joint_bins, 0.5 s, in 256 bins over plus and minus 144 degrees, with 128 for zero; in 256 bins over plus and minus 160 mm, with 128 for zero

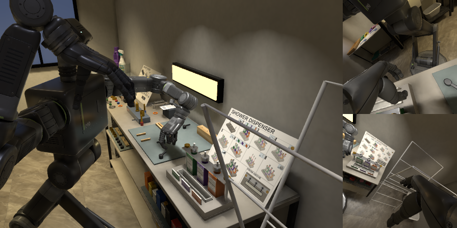R joints 110 67 -40 102 -75 116 -162, 322 -344 548, 0 0 -100, 89 45 0, 96, tips 15 -12 123, 21 106 124, 4 106 125, -13 107 122, -28 104 102. L joints 75 56 -81 107 116 -82 -82, 342 189 154, 1 0 -100, 64 77 0, 37, tips 16 -21 125, 24 -73 126, 6 -72 125, -10 -40 66, -21 -39 59. Torso joints 300. Base. Camera 596 -845 736, -21 90 -37, 98 22 -2

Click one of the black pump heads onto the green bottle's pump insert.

128 128 128 128 128 128 128 255 128 128 128 128 128 128 128 128 128 128 128 128 128 128 128 124 131 126 129 124 121 109 95 127 127 128 128 129 128 128 128 128 128 128 128 128 128 128 128 128 128 128
